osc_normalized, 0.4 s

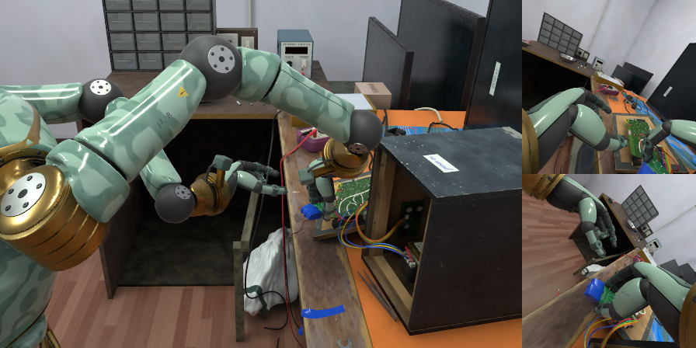R 490 -199 95, 6 -2 -100, 50 87 1, 20, tips 12 21 104, 18 54 105, 4 54 105. L 477 -111 117, 80 -54 -27, -57 -82 -1, 29, tips 13 -10 104, 13 -68 105, 5 -36 63. Camera -71 -603 517, 64 62 -47, 70 -72 0

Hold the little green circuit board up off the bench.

[0.229, 0.232, 0.048, 0.019, 0.002, -0.107, 0.85, 0.000, 0.000, 0.000, 0.000, 0.000, 0.000, 0.000, 0.000, 0.000, 0.000, 0.000, 0.000, 0.000, 0.000, 0.000, 0.27, 0.000, 0.000, 0.000, 0.000, 0.000, 0.000, 0.000, 0.000, 0.000]
